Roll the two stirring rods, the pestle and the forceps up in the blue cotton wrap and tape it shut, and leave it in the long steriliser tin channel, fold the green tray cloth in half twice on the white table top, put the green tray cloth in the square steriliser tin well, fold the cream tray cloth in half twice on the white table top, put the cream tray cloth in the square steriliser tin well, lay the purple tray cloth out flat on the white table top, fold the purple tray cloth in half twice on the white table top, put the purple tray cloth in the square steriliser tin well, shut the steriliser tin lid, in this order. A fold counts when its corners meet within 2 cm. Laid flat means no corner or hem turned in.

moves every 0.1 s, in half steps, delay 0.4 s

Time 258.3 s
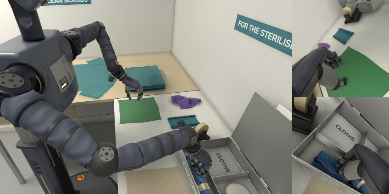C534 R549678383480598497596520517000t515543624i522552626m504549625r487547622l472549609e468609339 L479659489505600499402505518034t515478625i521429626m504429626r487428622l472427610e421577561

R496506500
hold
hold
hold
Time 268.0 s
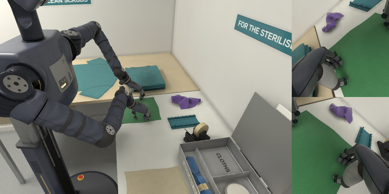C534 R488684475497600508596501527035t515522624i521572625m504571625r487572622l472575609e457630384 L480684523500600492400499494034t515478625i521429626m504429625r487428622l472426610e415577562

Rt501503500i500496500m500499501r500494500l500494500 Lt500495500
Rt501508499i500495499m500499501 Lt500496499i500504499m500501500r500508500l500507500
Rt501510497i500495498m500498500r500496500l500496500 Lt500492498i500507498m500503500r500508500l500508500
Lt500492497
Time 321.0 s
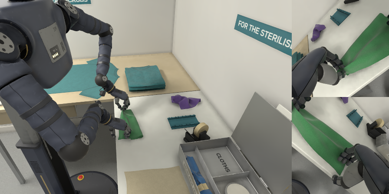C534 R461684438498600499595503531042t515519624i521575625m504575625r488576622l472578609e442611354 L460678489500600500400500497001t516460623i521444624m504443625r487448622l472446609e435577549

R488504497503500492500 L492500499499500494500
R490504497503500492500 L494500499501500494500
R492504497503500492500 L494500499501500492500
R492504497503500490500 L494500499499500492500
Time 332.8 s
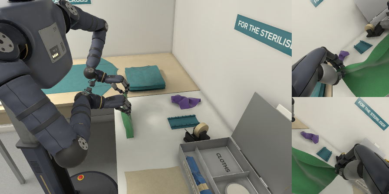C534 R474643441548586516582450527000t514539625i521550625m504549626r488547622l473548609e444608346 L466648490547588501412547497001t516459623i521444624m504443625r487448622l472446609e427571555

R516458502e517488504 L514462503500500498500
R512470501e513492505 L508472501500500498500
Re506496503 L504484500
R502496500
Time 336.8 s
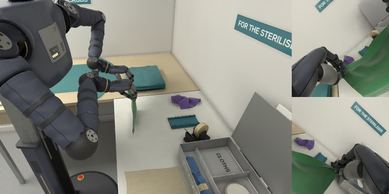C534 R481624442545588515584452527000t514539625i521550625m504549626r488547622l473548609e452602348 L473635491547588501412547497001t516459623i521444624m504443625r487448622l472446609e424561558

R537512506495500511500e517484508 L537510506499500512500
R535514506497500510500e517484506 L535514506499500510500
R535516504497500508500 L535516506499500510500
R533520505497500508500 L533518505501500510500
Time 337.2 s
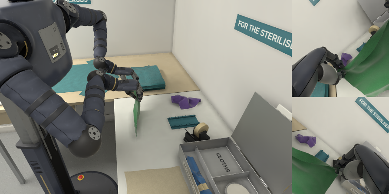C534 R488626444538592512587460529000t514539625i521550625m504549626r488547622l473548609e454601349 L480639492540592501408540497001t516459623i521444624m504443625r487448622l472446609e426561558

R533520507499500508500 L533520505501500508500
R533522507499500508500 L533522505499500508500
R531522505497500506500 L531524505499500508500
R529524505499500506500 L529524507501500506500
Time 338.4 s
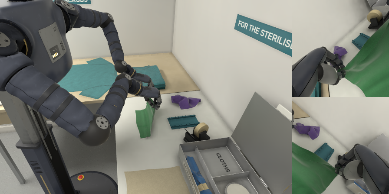C534 R508641447522597507592477530000t514540625i521550625m504549626r488547622l473548609e460597356 L499654496523597501403523497001t516459623i521444624m504443625r487448622l472446609e437563554

R508512499 L508512501500500502500
hold
R500498500500500500500
hold
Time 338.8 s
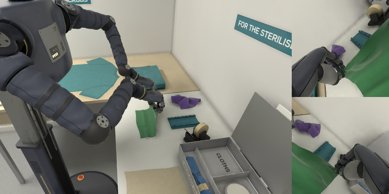C534 R511647448520598507593479530000t514540625i521550625m504549626r488547622l473548609e460597358 L503660497521598501402521497001t516459623i521444624m504443625r487448622l472446609e440567551

hold
hold
R498506498502500496500 L500504500500500496500
R496510498503500494500 L498508500499500492500
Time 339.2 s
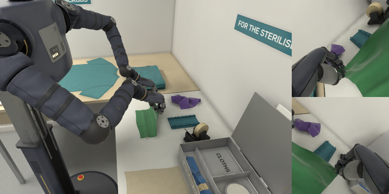C534 R512648448520598506593479530000t514540625i521550625m504549626r488547622l473548609e459598358 L503661497520598501402520497001t516459623i521444624m504443625r487448622l472446609e441567551

R494514499503500492500 L496510498501500490500
R494514497503500490500 L498510498501500488500
R492514497503500490500 L498510498501500488500
R494514499503500490500 L498510498501500488500
R494516499503500490500 L498512498501500490500
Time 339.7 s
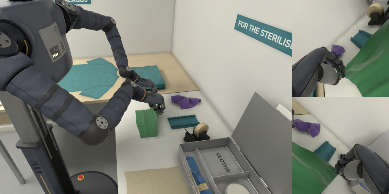C534 R512650448523597508592476530000t514540625i521550625m504549626r488547622l473548609e458599358 L504662497523597501403523497001t516459623i521444624m504443625r487448622l472446609e440568550

R494516497505500489500 L498512498499500490500
R494514497505500487500 L498510500499498488500
R494514499503500488500e490508499 L496510498501500488500
R494514499503500490500 L496510498501500488500
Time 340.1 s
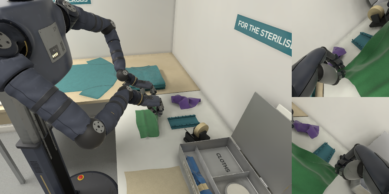C534 R511653447530595510590468530000t514540625i521550625m504549626r488547622l473548609e455602357 L503664496532595501405532497001t516459623i521444624m504443625r487448622l472446609e440572549

R494516499505500489500 L496512500501500490500
R492520497505500489500 L498514498501500490500
R487524495503500490500 L496514496501500490500
R481528496503500492500 L494514499501500490500
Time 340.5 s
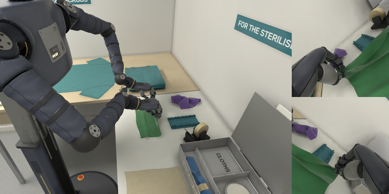C534 R510656447539591512587460529000t514539625i521550625m504549626r488547622l473548609e452604356 L503666496540592501408540497001t516459623i521444624m504443625r487448622l472446609e439576548

R481528496503500492500 L492514499499500492500
R481530496501500494500 L492514499499500492500e505514489
R483530496501500494500 L492514497501500492500
R483528496503500494500 L494514497501500494500
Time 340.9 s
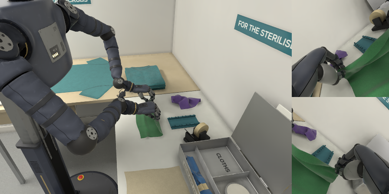C534 R508660447546588515583452528000t514540625i521550625m504549626r488547622l473548609e448607356 L503669496547588502412547497001t516459623i521444624m504443625r487448622l472446609e439580546

R481528494503500494500 L492514497499500494500
R481526494501500494500e488508505 L492512499499500494500
R481524496e491506507 L492510497502500496500
R483522496502500498500e488506505 L492510499
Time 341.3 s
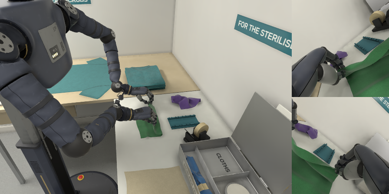C534 R504666446550585516581447527000t514539625i521550625m504549626r488547622l473548609e443611357 L501672496553585502415553497001t516459623i521444624m504443625r487448622l472446609e439583543

R481522496502500498500e488508503 L494510499500500498500
R483520496 L494510499500500496500
R484518498500500498500 L492510497
R483518496502500496500 L492510497500500498500
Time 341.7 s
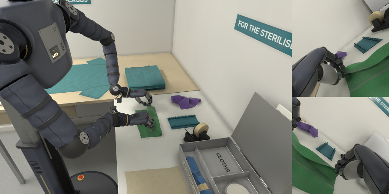C534 R500672445554583517578444526000t514539625i521550625m504549626r488547622l473548609e440613358 L500675495556583502417556498001t516459623i521444624m504443625r487448622l472446609e438587541

R485516495 L494508499
R492510499 L496504500
hold
hold
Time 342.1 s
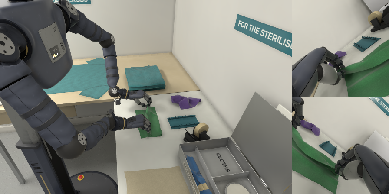C534 R497677444555582518577442526000t514539625i521550625m504549626r488547622l473548609e438614359 L498677495558582502418558498001t516459623i521444624m504443625r487448622l472446609e438589540

hold
R502498498 L502498500500500504500
R502496498 L502498500501500508500
R502496500 L504496500499500512500
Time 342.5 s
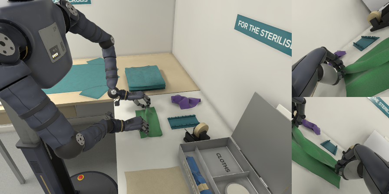C534 R495679444556581518577441525000t514539625i521550625m504549626r488547622l473548609e436615359 L497678495558581502419558498001t516459623i521444624m504443625r487448622l472446609e437590539

R504496500 L504496500499500514500
R504496500 L504496502500500516500
R504496500498500502500 L504494500500500516500
R502496500 L504494500500500516500
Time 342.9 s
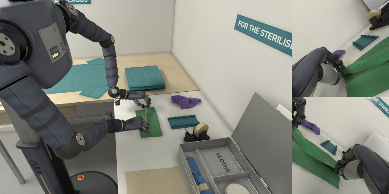C534 R495678444556581518577441525000t514539625i521550625m504549626r488547622l473548609e436615359 L497678495555584502416555498001t516459623i521444624m504443625r487448622l472446609e438589540

R502496500 L502496500500500516500
R504496500 L504494502500500516500
R504496500 L504494502498500516500
R502496500 L504496500497500514500
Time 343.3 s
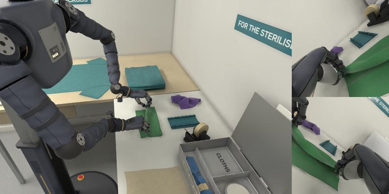C534 R496678444555581518577442526000t514539625i521550625m504549626r488547622l473548609e437615359 L498677495544590502410544497001t516459623i521444624m504443625r487448622l472446609e439585543

R504496500 L504496500499500514500
R504494500500500502500 L504496500500500516500
R504494500 L504496500500500516500e514480503
R504496500 L504496500500500516500
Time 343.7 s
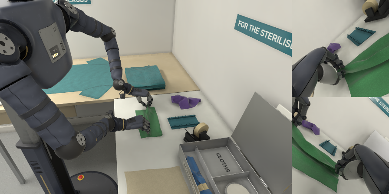C534 R497677444555582518577442526000t514539625i521550625m504549626r488547622l473548609e437614358 L498677495533594501406533497001t516459623i521444624m504443625r487448622l472446609e440581545

R504496500 L504496500500500516500
L504496502500500516500
R502496500 L504494502500500516500
R504496500 L504496500500500516500
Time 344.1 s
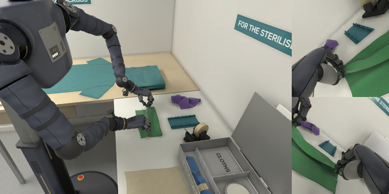C534 R497676443554582518578443526000t514539625i521550625m504549626r488547622l473548609e438614358 L499676495522598501402522497001t516459623i521444624m504443625r487448622l472446609e442577545

R504496500498500502500 L504496500500500516500
R502496500 L504496500499500514500
R502496500 L504496502499500514500
R502496500 L504496500499500514500
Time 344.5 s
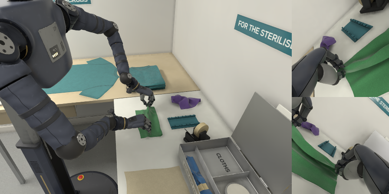C534 R498675443554582518578443526000t514539625i521550625m504549626r488547622l473548609e438614358 L499675495509600500401509497001t516459623i521444624m504443625r487448622l472446609e444574546

R502496500 L504496500499500510500
Lt500496499
L500500500500500502500
hold
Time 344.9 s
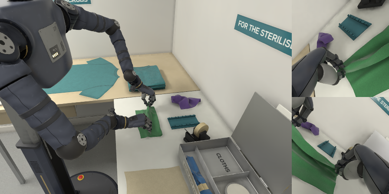C534 R499674443553583517579444526000t514539625i521550625m504549626r488547622l473548609e438613357 L500675495498600500400498497001t516459623i521444624m504443625r487448622l472446609e447571546

Li499503500
hold
Lt500502500i500498500m500497500r500495500l500495501
Lt500512501i500490500m500490500r500488500l499490501
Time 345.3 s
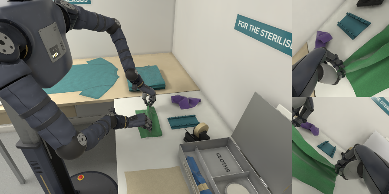C534 R499674443553583517579444526000t514539625i521550625m504549626r488547622l473548609e439613357 L500674495494600500400494497001t516459623i521444624m504443625r487448622l472446609e448570545

R500500500 Lt500518501i500484500m500486500r500484500l500485500
Lt499517501m500488500r500489500l501485499
Li500492500r500490500
Ll501494499
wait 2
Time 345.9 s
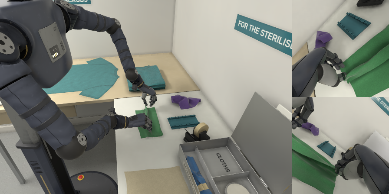C534 R499674443554583517579444526000t514539625i521550625m504549626r488547622l473548609e439613357 L500674495494600500400494497018t516469624i521436625m504434625r487437622l471436610e448570545

hold
hold
L498500498502500496500t500495500i500503500m500503500r500504500l500505500
L496500498501500494500i500504500m500504500r500505500
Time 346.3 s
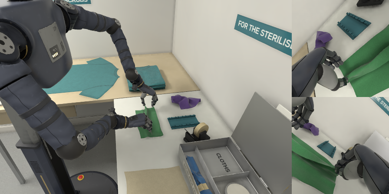C534 R499674443554583517579444526000t514539625i521550625m504549626r488547622l473548609e439613357 L500674495494600500400494497036t515479624i521428625m504428625r487427622l473425609e448570545

L494500499499498494500
L492500499499498494500t500498500i501500500m499500500
L494500499501498494500t501493499i500502500m500501500
L494500497501498494500t500499500i500500501m500500501
L494500497499500492500t500496499i500503500m500502500
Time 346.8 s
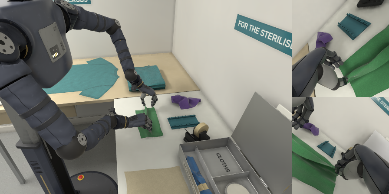C534 R499674443553583517579444526000t514539625i521550625m504549626r488547622l473548609e439613357 L500674495497600500400497497031t515476624i521430625m504430625r487430622l473429609e448570545

L496500498499500492500t500503500i500501500m500501500
L494502499501498494500
L494500499501498494500t500503501
L494500499501498494500
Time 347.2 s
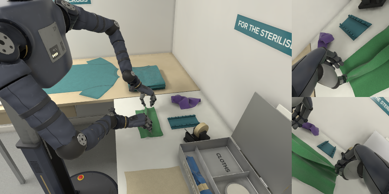C534 R499674444554583517579444526000t514539625i521550625m504549626r488547622l473548609e439613357 L498674494501600500400501495024t515471624i521432625m504431625r487432622l473430609e446572546

L494500497501500494500
L496500496499500492500
L494502497499498492500
L494502499501498494500e502504498
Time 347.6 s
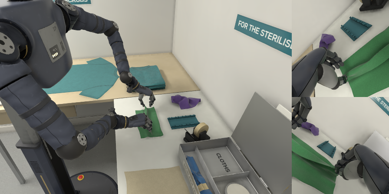C534 R499674444554583517579444526000t514539625i521550625m504549626r488547622l473548609e439613357 L497675494507600501400507494025t515473624i521433625m504432625r487432622l473430609e444573546

L494500499501498494500
L496500498499498494500
L494502497499500494500
L494502497501500492500
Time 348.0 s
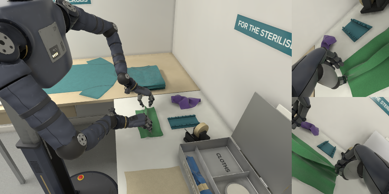C534 R499674443553583517579444526000t514539625i521550625m504549626r488547622l473548609e439613357 L496675494512599501401512493026t515474625i521433625m504432625r487432622l473430609e443575546

L496504498501498494500
L498512498500498496500
L498520498
L500520500
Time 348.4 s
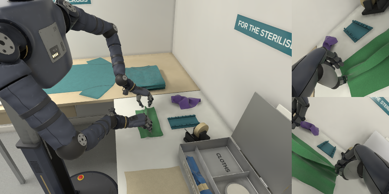C534 R499674443553583517579444526000t514539625i521550625m504549626r488547622l473548609e439613357 L495675493517599501402517493026t515474625i521433625m504432625r487432622l473430609e442576546

L500518502
hold
hold
L500500498
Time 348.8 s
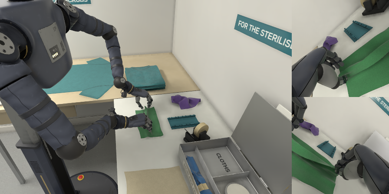C534 R499674443554583517579444526000t514539625i521550625m504549626r488547622l473548609e439613357 L495677493520598501402520492026t515474625i521433625m504432625r487432622l473430609e442579544

hold
L500500500
L506502501
L512504503500500502500
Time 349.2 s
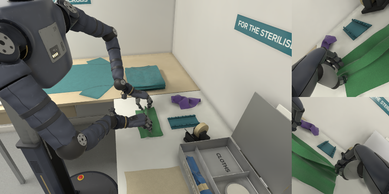C534 R499674443554583517579444526000t514539625i521550625m504549626r488547622l473548609e439613357 L495680493520598501402520492026t515474625i521433625m504432625r487432622l473430609e442580544

L514504503500500504500
L514504503500500504500
L514506503
L512504503500500504500
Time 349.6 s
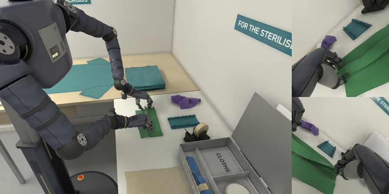C534 R499674443554583517579444526000t514539625i521550625m504549626r488547622l473548609e439613357 L495680493520598502402520492026t515474625i521433625m504432625r487432622l473430609e442581543

L508504501498500504500
L506504499498500504500
L504502500501500506500
L502500500501500506500
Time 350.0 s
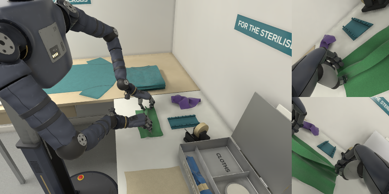C534 R499674443553583517579444526000t514539625i521550625m504549626r488547622l473548609e439613357 L499681494518598502402518492026t515474625i521433625m504432625r487432622l473430609e444581542

L500502500498500504500
L500502500498500504500
L502502500501500506500
L504502500501500506500e514492497
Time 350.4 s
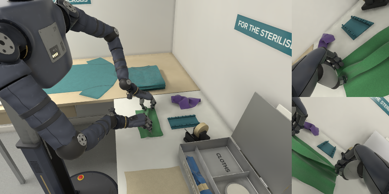C534 R499674444554583517579444526000t514539625i521550625m504549626r488547622l473548609e439613357 L500682494514599501401514492026t515474625i521433625m504432625r487432622l473430609e445580542

L504502500
L502502500500500504500
L500502500499500506500
L502502502499500506500
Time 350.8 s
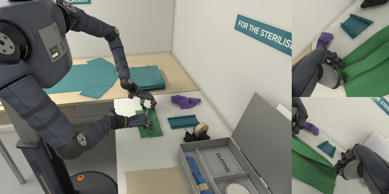C534 R499674444554583517579444526000t514539625i521550625m504549626r488547622l473548609e439613357 L500683494510599501401510492026t515474625i521433625m504432625r487432622l473430609e446579542

L502502502
L502502500500500504500
L502502500501500506500
L502502500499500506500
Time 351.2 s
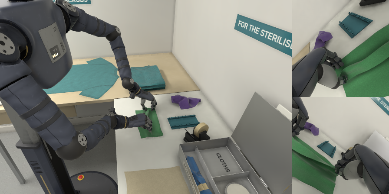C534 R499674443553583517579444526000t514539625i521550625m504549626r488547622l473548609e439613357 L500683494507600500401507492026t515474625i521433625m504432625r487432622l473430609e448578541

L502502500498500504500
L502502500500500504500
hold
hold
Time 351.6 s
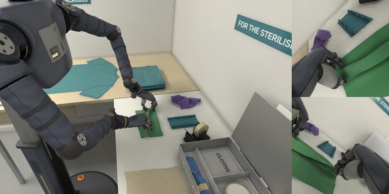C534 R499674443554583517579444526000t514539625i521550625m504549626r488547622l473548609e439613357 L501684494503600500400503491026t515474625i521433625m504432625r487432622l473430609e449578541

hold
L500502500
hold
hold
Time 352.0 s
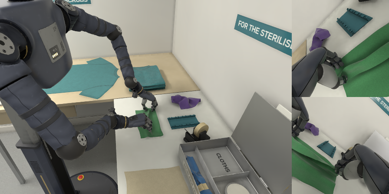C534 R499674443554583517579444526000t514539625i521550625m504549626r488547622l473548609e439613357 L501684494500600500400500491026t515474625i521433625m504432625r487432622l473430609e450577541

R498502500 L498502500t500504499i500495500m500496500r500496500l500496500
R496504500 L494502499t500514499i500487500m500486500r500488500l500488500
R496506498 L492502499t500526499i500479500m500475500r500481500l500480500
R496504498 L492502501t500534498i500472499m500468499r500483501l500479498
R496504498 L494502501t500529497i500475498m500472498r500484500
R496506498 L494502499t500512499i500488499m500481497l500494498
R496506498 L494502499t500496501i500501500m500491498
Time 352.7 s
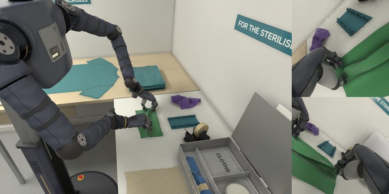C534 R499674444554583517579444526000t514539625i521550625m504549626r488547622l473548609e438614357 L500684494500600500400500491033t515477624i521429625m504429625r487428622l473426609e449577541

R496504500 L492500499t500490502i500506501m500505501
R496504500502500498500 L492498499i500505501m500512503
R494504499 L494498501t500496501i500504501m500505503r500502500l500502501
R494504499 L494500501t500492501i500506501m500504502r500504500l500503501
